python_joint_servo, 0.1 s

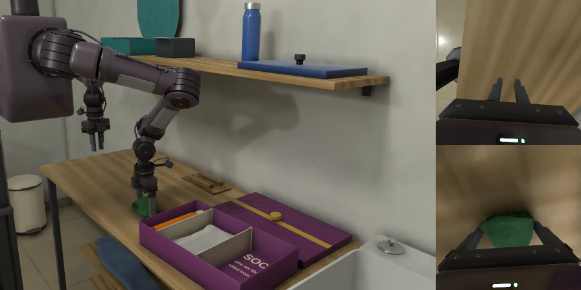R joints 74 27 -120 101 -55 -21 -9, 348 -105 18, 0 0 -100, -17 -99 0, 110. L joints 92 72 -121 114 -62 -11 53, 370 333 120, 0 0 -100, 97 24 0, 26. Torso joints 842. Base. Camera -269 -1209 607, 62 73 -28, 77 -64 2
right.servo_j([1.291, 0.480, -2.102, 1.769, -0.955, -0.373, -0.164])
right.gripper.move(0.110)
left.servo_j([1.612, 1.258, -2.120, 1.982, -1.086, -0.188, 0.922])
left.gripper.move(0.026)
torso.move(0.842)
base.move(0.000, 0.000, 0.000)

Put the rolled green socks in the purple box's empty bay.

right.servo_j([1.286, 0.478, -2.103, 1.765, -0.950, -0.377, -0.167])
